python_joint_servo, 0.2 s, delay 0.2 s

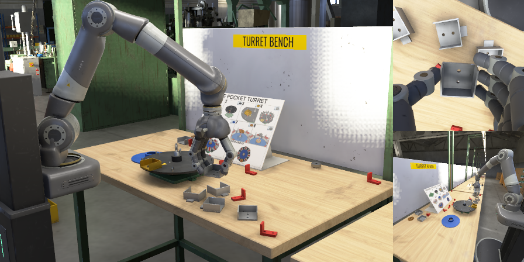R joints 37 19 -8 108 -13 62 -172, 425 -346 982, 0 0 -100, -32 95 0, 55, tips 0 -39 176, 30 31 177, 0 39 178, -30 39 178. Torso joints 726. Base. Camera -564 -1423 1450, 63 74 -23, 76 -65 -3
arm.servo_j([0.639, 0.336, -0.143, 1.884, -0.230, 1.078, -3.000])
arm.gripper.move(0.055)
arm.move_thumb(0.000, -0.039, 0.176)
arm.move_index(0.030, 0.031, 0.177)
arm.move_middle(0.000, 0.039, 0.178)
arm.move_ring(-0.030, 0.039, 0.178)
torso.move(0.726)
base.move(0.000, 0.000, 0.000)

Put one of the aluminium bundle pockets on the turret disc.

arm.servo_j([0.793, 0.175, 0.210, 2.064, -0.327, 1.071, -3.011])
arm.gripper.move(0.040)
arm.move_thumb(0.000, -0.028, 0.174)
arm.move_middle(0.000, 0.031, 0.177)
arm.move_ring(-0.030, 0.031, 0.177)
